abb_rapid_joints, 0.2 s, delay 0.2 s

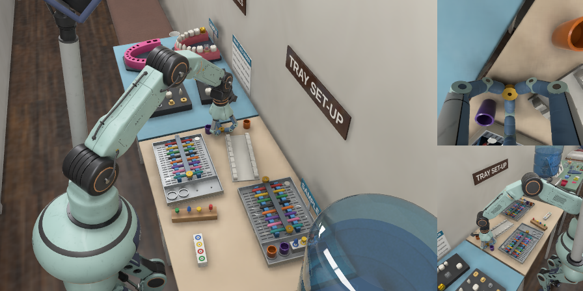R joints -43 49 78 -8 47 125, 417 418 1, 1 0 -100, 24 -97 0, 19, tips 0 -19 132, 15 8 131, -15 8 132. Torso joints 272. Base. Camera 212 -934 1168, 10 73 -67, 99 -16 -2
MoveAbsJ [-43.4,49.4,77.8,-7.8,47.0,124.5], vmax, fine, tool0;
g_MoveTo 19.0;
Set_thumb [0.0,-18.7,131.6];
Set_index [15.1,8.3,131.4];
Set_middle [-14.6,7.7,131.5];
Set_torso [272.4];
Set_base [0.0,0.0,0.0];

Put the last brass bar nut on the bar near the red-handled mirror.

MoveAbsJ [-43.7,47.5,78.7,-7.7,48.0,124.7], vmax, fine, tool0;
g_MoveTo 4.5;
Set_thumb [0.0,-14.1,129.1];
Set_index [7.1,4.3,127.4];
Set_middle [-6.7,3.9,126.6];
Set_base [0.0,-0.1,0.0];
